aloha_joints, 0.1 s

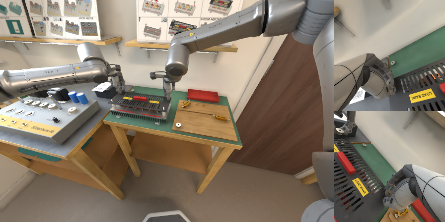R joints 120 49 -108 99 -96 55 -104, 632 -53 96, 0 -1 -100, 100 6 0, 18, tips 16 35 134, 25 68 135, 6 69 135, -11 45 61. L joints 84 64 -73 109 66 -69 63, 716 210 96, -1 -1 -100, -100 9 1, 17, tips 16 -35 134, 25 -69 135, 6 -69 135, -11 -44 63. Torso joints 563. Base. Head -5 41. Camera 140 -6 420, 75 -6 -65, -8 -100 0
[1.464, 1.123, -1.276, 1.900, 1.149, -1.197, 1.108, 0.17, 0.016, -0.035, 0.134, 0.025, -0.069, 0.135, 0.006, -0.069, 0.135, -0.011, -0.044, 0.063, 2.089, 0.848, -1.885, 1.723, -1.670, 0.957, -1.821, 0.17, 0.016, 0.035, 0.134, 0.025, 0.068, 0.135, 0.006, 0.069, 0.135, -0.011, 0.045, 0.061, 0.563, 0.000, 0.000, 0.000, -0.082, 0.708]

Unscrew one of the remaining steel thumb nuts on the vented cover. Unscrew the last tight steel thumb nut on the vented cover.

[1.507, 1.028, -1.309, 1.890, 1.066, -1.503, 1.568, 0.03, 0.017, -0.047, 0.130, 0.024, -0.061, 0.133, 0.006, -0.062, 0.133, -0.011, -0.044, 0.062, 1.974, 0.956, -1.805, 1.707, -1.542, 0.771, -2.370, 0.02, 0.017, 0.046, 0.130, 0.025, 0.061, 0.133, 0.006, 0.063, 0.133, -0.011, 0.046, 0.060, 0.563, 0.000, 0.000, 0.000, -0.082, 0.708]
